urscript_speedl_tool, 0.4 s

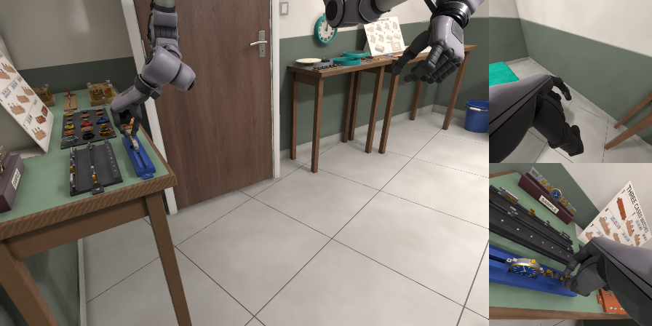R -353 290 781, -15 98 14, -98 -12 -16, 0, tips 15 37 124, 21 54 125, 5 44 72, -11 40 64, -27 38 58. L 303 140 586, -63 77 8, 3 -7 100, 32, tips 15 -14 109, 24 -79 111, 5 -43 74, -11 -40 66, -27 -38 59. Base. Camera 1197, -3 47 88, 100 6 0

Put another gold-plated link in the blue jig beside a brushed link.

speedl(in_tool([0.003, -0.001, 0.014, 0.00, 0.00, 0.00]), a=5) # right
rq_move(255) # right
set_thumb([0.000, 0.000, 0.000]) # right
set_index([0.000, 0.000, 0.000]) # right
set_middle([0.000, 0.000, 0.000]) # right
set_ring([0.000, 0.000, 0.000]) # right
set_little([0.000, 0.000, 0.000]) # right
speedl(in_tool([0.000, 0.000, 0.000, 0.00, 0.00, 0.00]), a=5) # left
rq_move(169) # left
set_thumb([0.000, 0.000, 0.000]) # left
set_index([0.000, 0.000, 0.000]) # left
set_middle([0.000, 0.000, 0.000]) # left
set_ring([0.000, 0.000, 0.000]) # left
set_little([0.000, 0.000, 0.000]) # left
set_base([0.000, 0.000, 0.000])
